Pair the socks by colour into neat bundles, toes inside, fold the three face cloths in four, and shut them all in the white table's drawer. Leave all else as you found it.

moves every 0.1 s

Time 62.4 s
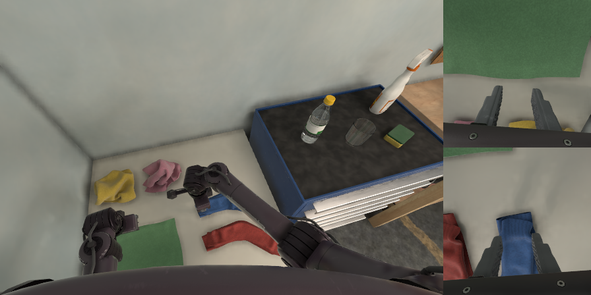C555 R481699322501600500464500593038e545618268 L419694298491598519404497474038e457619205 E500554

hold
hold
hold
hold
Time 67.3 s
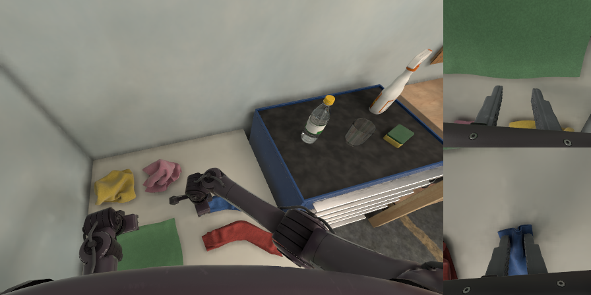C555 R481711322500600500464500593018e542615274 L419694298491598519404497474038e456619206 E500554

Re499498504
R502503498
hold
R502503498500500500496
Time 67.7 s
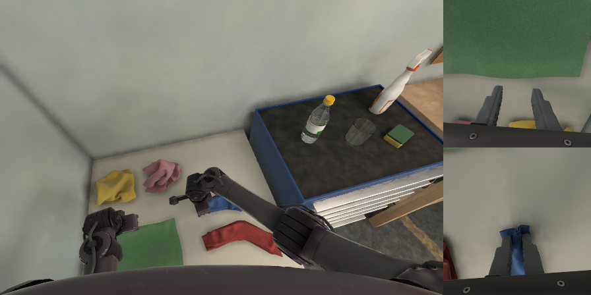C555 R481710322500600500464500593013e542614275 L419694298491598519404497474038e456619206 E500554

R502502498
hold
hold
R502503498500501500497
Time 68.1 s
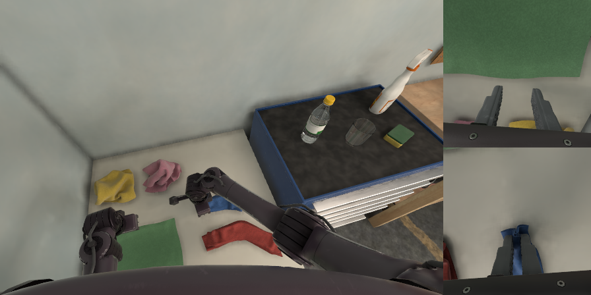C555 R481710322500600501464499593006e542614275 L419694298491598519404497474038e456619206 E500554

hold
R502502498
hold
R502503498
hold
hold
hold
hold
hold
hold
hold
hold
hold
hold
R502502498
hold
R502503498
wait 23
R502502498
hold
R502503498
hold
hold
hold
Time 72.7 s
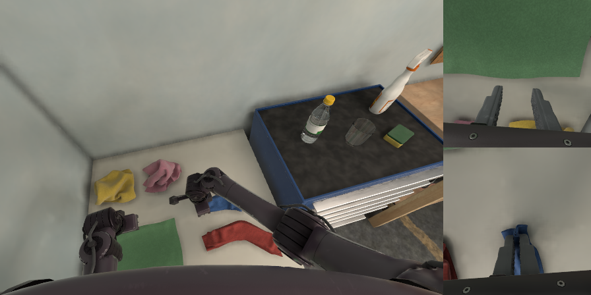C555 R481710322500600501464499593006e542614275 L419694298491598519404497474038e456619206 E500554

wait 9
R502502498
hold
hold
hold
R504493497499501503500
R506484498500503506500e520513484
R509479500501504508500e521515477
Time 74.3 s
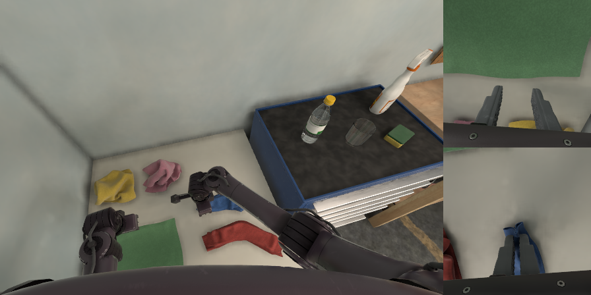C555 R482707321496600500466498594006e547617271 L419694298491598519404497474038e457619205 E500554

R511478500500504508500e517513477
R511480502500504507500e512510479
R511481503500504507500e508509478
R513482504500505507500e505508477
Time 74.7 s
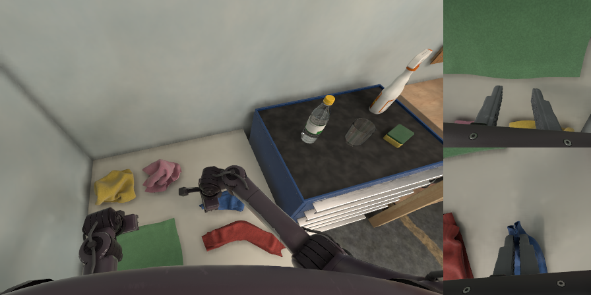C555 R486698323484599501472494596006e552622261 L419694298491598519404497474038e456619206 E500554

R515483504501505507500e502507478
R516484505501504507500e499505479
R518486505500504507500e495504482
R518488505500504507500e494503486
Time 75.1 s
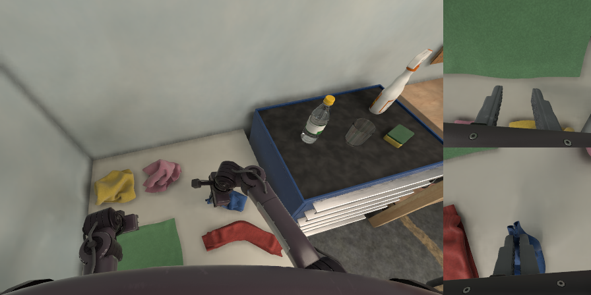C555 R493691325473596503480491598006e552625251 L419694298491598519404497474038e456619206 E500554

R519490506500504507500
R520492506500503507500
R520494506499503507500
R521495505499504508500
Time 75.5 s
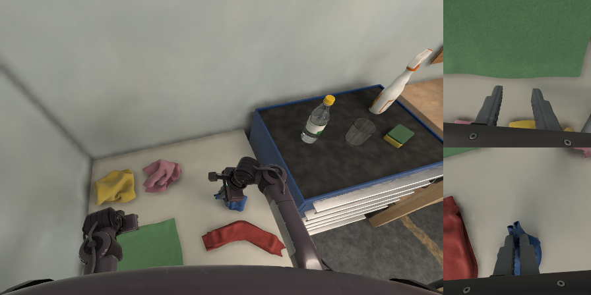C555 R501688328463593504486490599006e550625248 L419694298491598519404497474038e456619206 E500554

R521497503500505508500
R521498501499505508500
R521499500499504509500
R520503498499504509500e504500503
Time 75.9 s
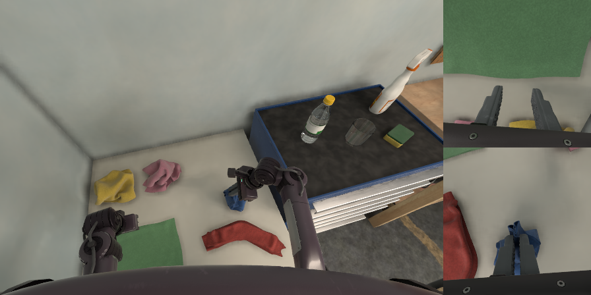C555 R510687329451587506494490599006e547625247 L419694298491598519404497474038e456619206 E500554

R520507496499504509500
R519509496498504510500
R516512497498504510500
R514514498498505509500
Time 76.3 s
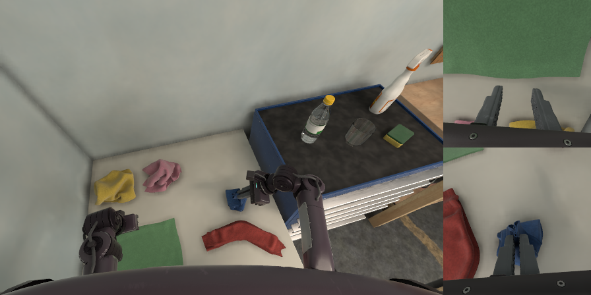C555 R518691328440579507502492600006e551625249 L419694298491598519404496474038e456619206 E500554

R513516497498504509500
R510517497498504509500e517499509
R508518498498504509500
R506520498498504509500
